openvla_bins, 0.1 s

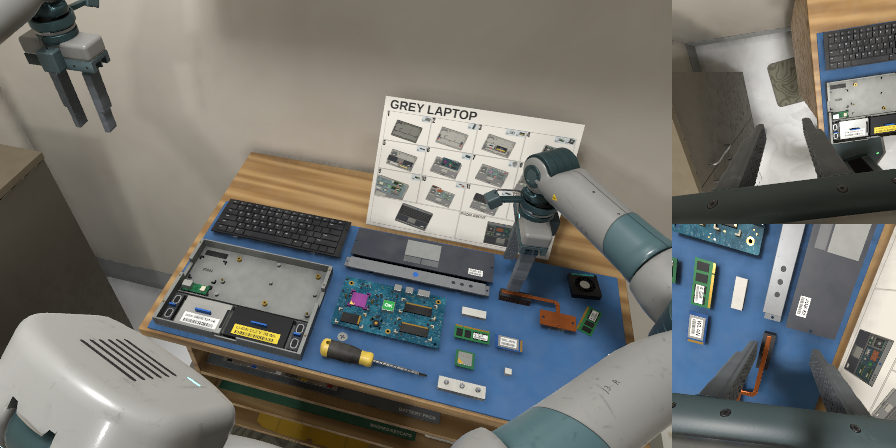R 361 93 1035, 0 70 71, 16 -70 69, 74. L -451 -192 944, 1 70 71, 96 19 -20, 52. Base. Camera 1696, 0 -70 -72

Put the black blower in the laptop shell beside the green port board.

148 129 129 128 128 128 147 128 128 128 128 128 128 103 128 128 128
